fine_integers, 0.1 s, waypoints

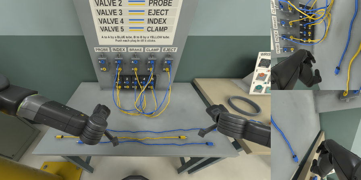R 406 -445 94, 9 -69 -72, 99 13 0, 13, tips 17 28 106, 17 67 108, 6 44 74, -10 40 66, -22 39 59. L 414 202 95, 29 61 -74, -91 42 -1, 13, tips 17 -27 106, 17 -67 108, 6 -44 74, -10 -40 66, -22 -39 60. Base. Head 0 38. Camera 110 -1 561, 75 0 -66, 0 -100 0
40574,-44467,9372,16427,18673,-6577,1269,1700,2768,10625,1722,6693,10781,568,4381,7443,-1041,3995,6578,-2167,3926,5905,41420,20212,9505,-13335,20690,5040,1307,1740,-2732,10621,1744,-6695,10798,614,-4384,7416,-969,-4015,6635,-2167,-3910,5982,0,0,0,10,6558

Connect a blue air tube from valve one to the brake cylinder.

39099,-46374,5062,18057,17074,-7643,1268,1702,2761,10626,1699,6673,10777,655,4331,7444,-957,3989,6617,-2143,3925,5920,39722,23108,5583,-15737,18753,6645,1299,1714,-2746,10690,1755,-6625,10772,613,-4392,7434,-969,-4017,6620,-2152,-3911,5988,51,-14,4,-44,6499
